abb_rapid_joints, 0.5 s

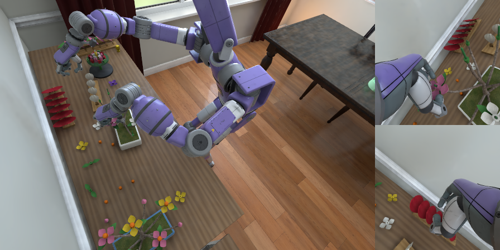R joints 124 37 -69 61 75 -71 8, 712 -234 294, 5 1 -100, 96 26 5, 9, tips 17 30 106, 17 65 108, 6 43 74, -10 40 66. L joints 111 26 -64 88 59 -81 34, 622 35 226, -2 0 -100, -92 38 2, 26, tips 16 -18 106, 16 -75 107, 7 -43 74, -10 -40 66. Torso joints 361. Base. Camera 594 555 923, -32 -46 -83, -90 43 11
T_ROB_R: MoveAbsJ [123.7,36.6,-68.7,61.0,74.8,-71.1,7.9], vmax, fine, tool0;
T_ROB_R: g_MoveTo 9.3;
T_ROB_R: Set_thumb [17.4,29.5,106.4];
T_ROB_R: Set_index [17.5,64.5,108.0];
T_ROB_R: Set_middle [5.8,43.1,73.7];
T_ROB_R: Set_ring [-10.1,40.2,65.7];
T_ROB_L: MoveAbsJ [111.3,25.8,-64.3,88.3,59.3,-80.8,34.1], vmax, fine, tool0;
T_ROB_L: g_MoveTo 26.1;
T_ROB_L: Set_thumb [16.0,-18.3,106.4];
T_ROB_L: Set_index [16.3,-75.5,107.4];
T_ROB_L: Set_middle [6.6,-43.3,74.3];
T_ROB_L: Set_ring [-10.0,-40.2,65.9];
Set_torso [361.3];
Set_base [0.0,0.0,0.0];

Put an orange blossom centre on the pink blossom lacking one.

T_ROB_R: g_MoveTo 9.2;
T_ROB_R: Set_thumb [17.4,29.6,106.3];
T_ROB_R: Set_index [17.3,64.4,107.9];
T_ROB_R: Set_middle [5.7,43.2,73.9];
T_ROB_R: Set_ring [-10.1,40.1,64.9];
T_ROB_L: MoveAbsJ [112.1,31.5,-62.0,91.8,58.2,-85.8,39.9], vmax, fine, tool0;
T_ROB_L: g_MoveTo 25.9;
T_ROB_L: Set_thumb [16.5,-18.7,106.5];
T_ROB_L: Set_index [15.8,-75.3,107.4];
T_ROB_L: Set_middle [6.6,-43.3,74.4];
T_ROB_L: Set_ring [-10.0,-40.2,66.0];
